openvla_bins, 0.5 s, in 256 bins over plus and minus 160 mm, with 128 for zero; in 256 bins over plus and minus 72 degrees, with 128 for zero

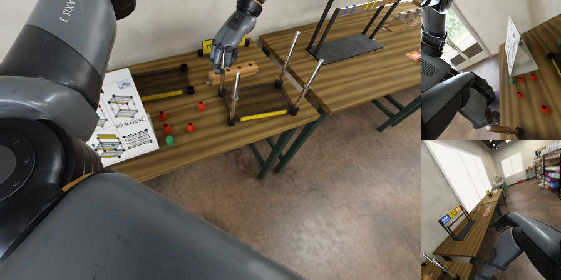R 500 8 268, -26 -40 88, 95 -26 16, 96, tips 17 -13 122, 29 106 123, 6 107 125, -18 107 121. L 42 -227 562, 1 51 86, 67 -64 37, 32, tips 17 -23 123, 26 -71 125, 6 -72 124, -13 -40 66. Base. Camera 642, 0 -53 -85

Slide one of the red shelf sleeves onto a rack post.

127 127 128 128 128 128 255 128 128 128 128 128 128 128 128 128 128 128 128 127 128 128 128 128 128 85 128 128 128 128 128 128 128 128 128 128 128 128 128 128 155
